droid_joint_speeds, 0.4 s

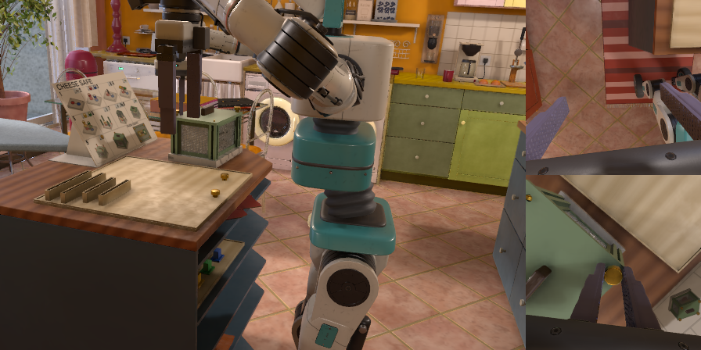R joints 92 43 -82 67 -92 100 -90, 569 -338 1031, 0 0 -100, 92 40 0, 24. L joints 154 77 -119 117 -62 113 -138, 310 369 1170, 0 0 -100, 0 -100 0, 128. Torso joints 402. Base. Camera 38 1182 1356, 14 -94 -32, -98 -16 5

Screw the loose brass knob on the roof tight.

[0.03, 0.01, -0.05, 0.01, 0.03, -0.02, 2.06, 0.84, 0.00, 0.00, 0.00, 0.00, 0.00, 0.00, 0.00, 0.00, -0.001, 0.000, 0.000, 0.000]
